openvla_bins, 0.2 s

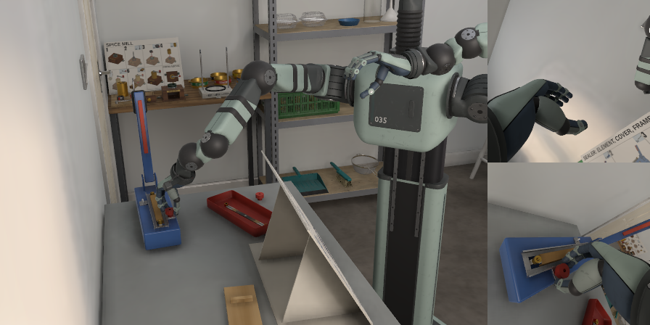R -201 128 1511, 3 93 38, -71 -24 66, 30, tips 10 18 104, 20 61 105, 5 60 104, -8 34 49. L 246 -171 1212, -71 71 3, 63 62 47, 49, tips 12 -8 104, 17 -70 105, 4 -70 105, -11 -71 102. Base. Camera 755, -4 -93 -37

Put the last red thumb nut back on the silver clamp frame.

128 128 128 128 128 128 115 129 129 129 128 128 128 128 128 128 128 128 129 128 128 128 128 128 128 156 128 128 128 128 128 128 128 128 128 128 128 128 128 128 128
